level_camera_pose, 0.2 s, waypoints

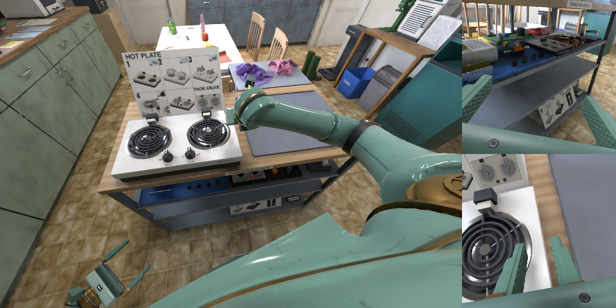R 27 365 434, -12 71 69, 98 0 18, 30. L -334 649 45, 59 13 79, 78 16 -61, 110. Base. Head -24 53. Camera 1334, 0 80 60, 100 0 0
R507591358488571569598500518030 L416662261559513579578516439110 B500500500 E500500

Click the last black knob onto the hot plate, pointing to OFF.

R519590365488571569598500518030
